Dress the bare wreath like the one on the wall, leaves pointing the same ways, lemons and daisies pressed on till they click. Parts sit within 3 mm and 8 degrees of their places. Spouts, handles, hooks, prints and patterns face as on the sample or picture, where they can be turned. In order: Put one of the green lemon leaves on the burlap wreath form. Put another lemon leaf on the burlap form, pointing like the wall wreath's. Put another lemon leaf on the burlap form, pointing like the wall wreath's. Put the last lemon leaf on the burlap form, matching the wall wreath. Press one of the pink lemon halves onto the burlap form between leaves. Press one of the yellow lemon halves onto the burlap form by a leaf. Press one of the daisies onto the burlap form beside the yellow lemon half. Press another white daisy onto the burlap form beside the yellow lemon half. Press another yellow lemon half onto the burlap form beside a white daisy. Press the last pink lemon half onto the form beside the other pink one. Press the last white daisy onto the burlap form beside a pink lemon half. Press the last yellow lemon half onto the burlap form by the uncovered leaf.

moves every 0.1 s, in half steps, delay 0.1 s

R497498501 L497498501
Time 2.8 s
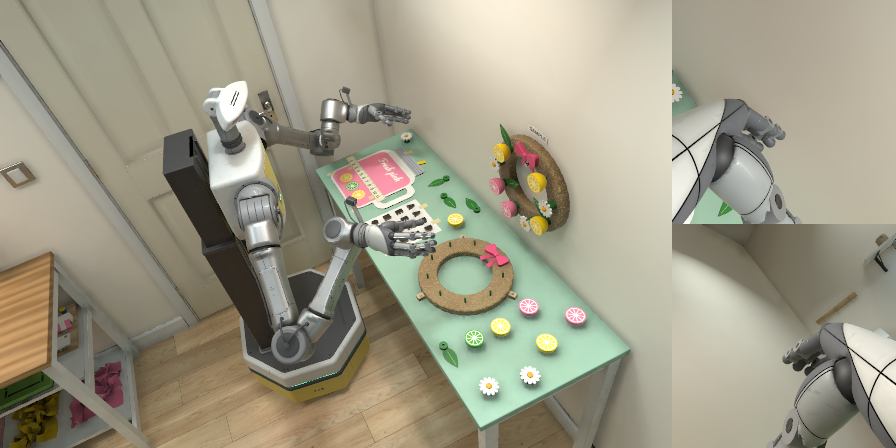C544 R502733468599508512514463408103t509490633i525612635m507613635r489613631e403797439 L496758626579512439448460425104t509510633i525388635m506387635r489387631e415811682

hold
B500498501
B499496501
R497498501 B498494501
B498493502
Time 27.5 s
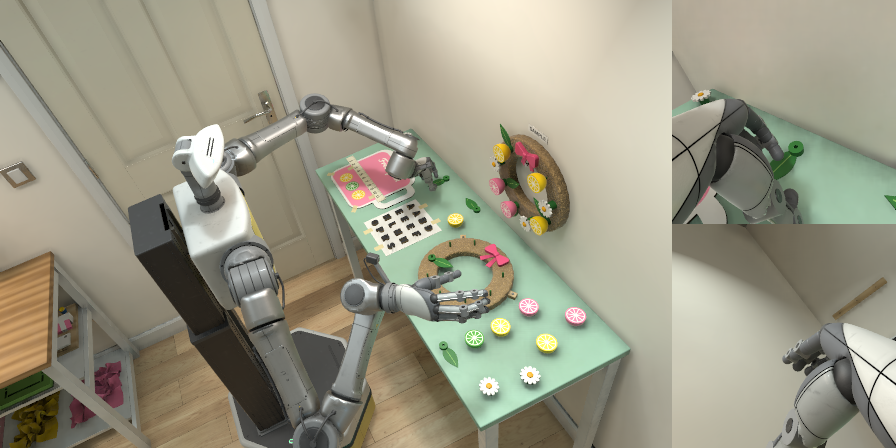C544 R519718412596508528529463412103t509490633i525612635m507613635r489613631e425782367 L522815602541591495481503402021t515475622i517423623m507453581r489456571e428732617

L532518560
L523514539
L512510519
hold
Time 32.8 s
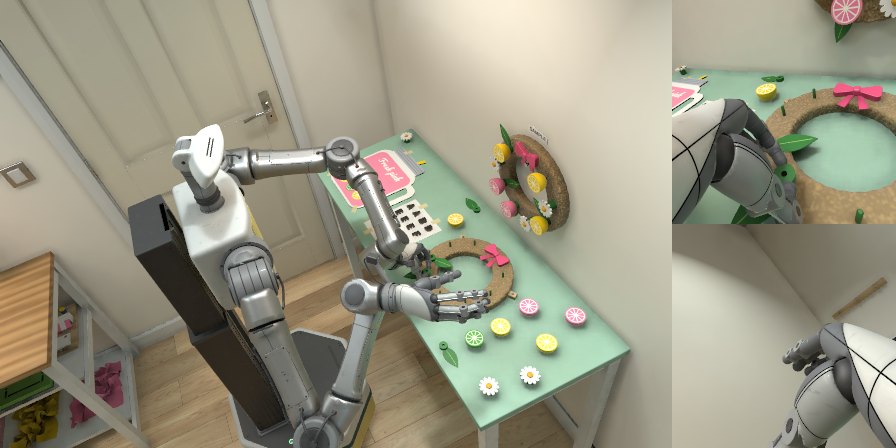C544 R519719412596508528529463412103t509490633i525612635m507613635r489613631e425782367 L501812498537592488462504408009t517468622i518433624m507453573r489455564e451737556

L498508503e499512495
L499512502
L497514501
L497516501t500497499m500500501
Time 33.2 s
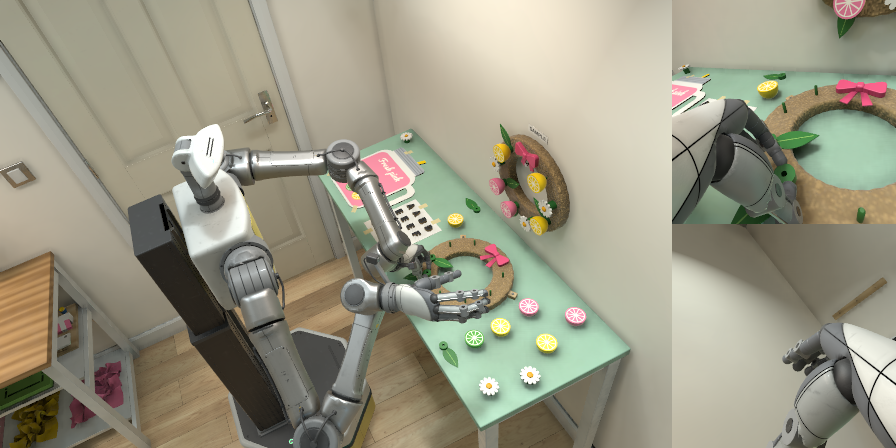C544 R519718412596508528529463412103t509490633i525612635m507613635r489613631e425782367 L501814498536593490463504407009t517468622i518433624m507453573r489455565e451739556

L497514501t500497499i500502499
L497510501t500497499
L497508501r500500501
hold
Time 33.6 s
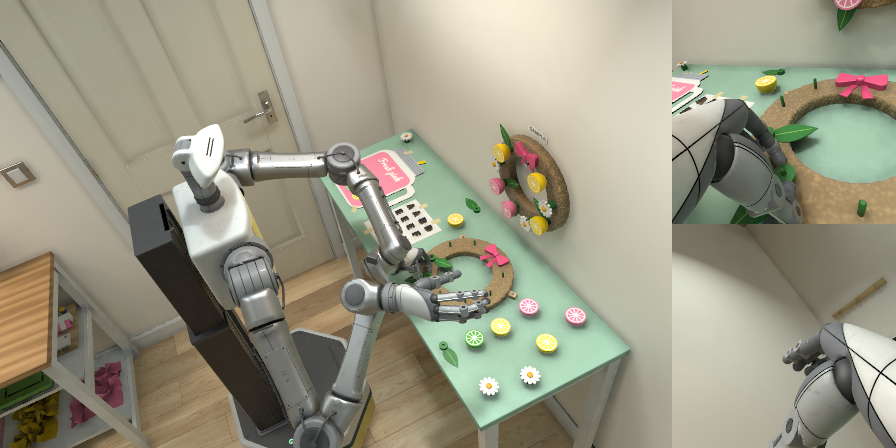C544 R519719412596508528529463412103t509490633i525612635m507613635r489613631e425782367 L501818498536593490463504407009t517468622i518433624m507453574r489455565e450741555

hold
hold
Lt500499500i500501500
L497496501t500501500i500501500
L497494501i500499500
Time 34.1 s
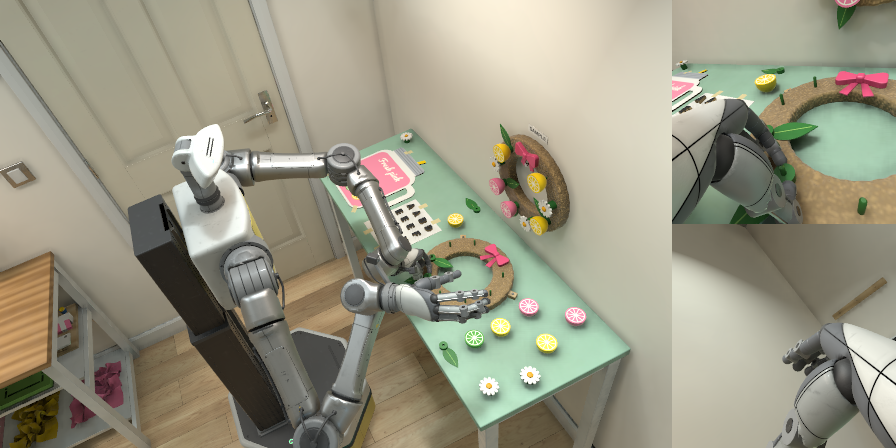C544 R519718412596508528529463412103t509490633i525612635m507613635r489613631e425782367 L501818498536593490463504407009t517468622i518432624m507453574r489455566e450742555

Lt500501500
Lt500501500i500498500
Lt500501500
Lt499505500i499495500
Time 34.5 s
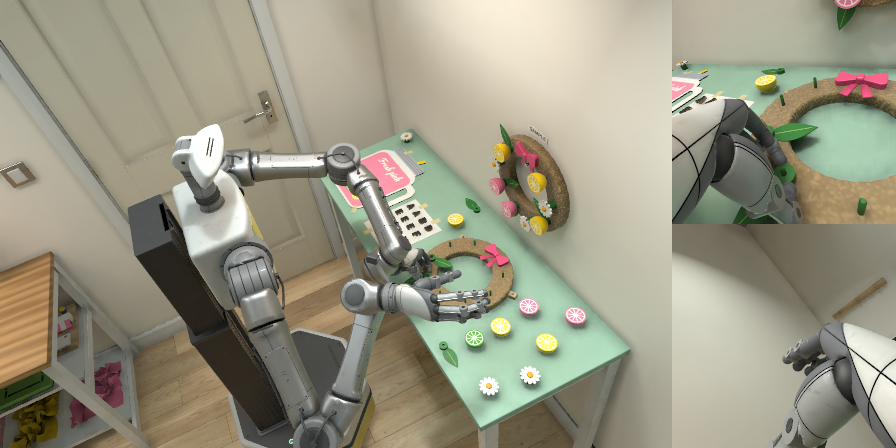C544 R519718412596508528529463412103t509490633i525612635m507613635r489613631e425782367 L501818498536593490463504407011t516469622i518431624m507453574r489455566e450742555

L497496501t499506500i499493499m500500503r500501503
Lm500500505r500501504
Lm500500505r500501504
L498488503500498500500i500499500
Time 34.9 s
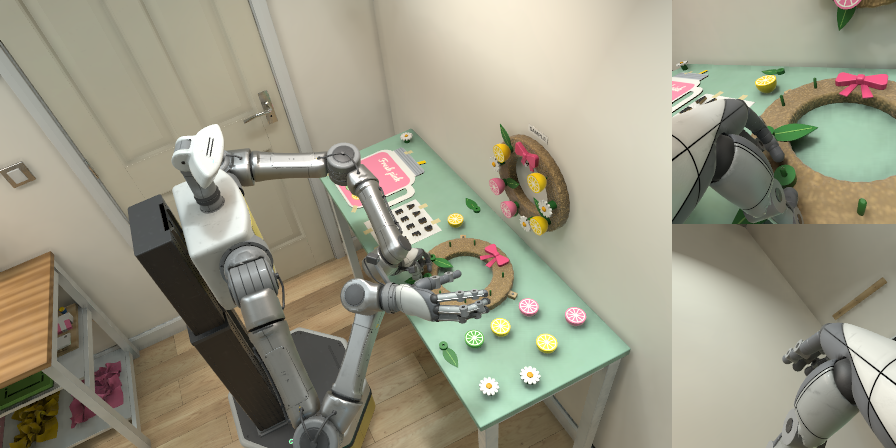C544 R519718412596508528529463412103t509490633i525612635m507613635r489613631e425782367 L501818498536593490463504407020t516475622i517424623m507453577r489456569e450741555

L497470505
L498448515498496499500m500500501r500500501
L497428533498494499500
L496426558498492499500e502434548
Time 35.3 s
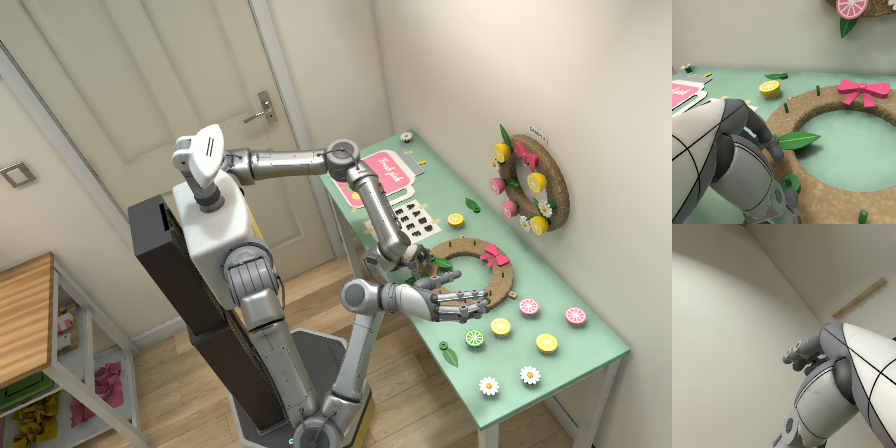C544 R519719412596508528529463412103t509490633i525612635m507613635r489613631e425782367 L501812499537592490464504407021t515476622i517423623m507453580r489457571e451738557

L496438581499492497500e498434563
L497452596498490499500e489452577
L497464605500490500500e484468583
L496474609500492500500e477480591
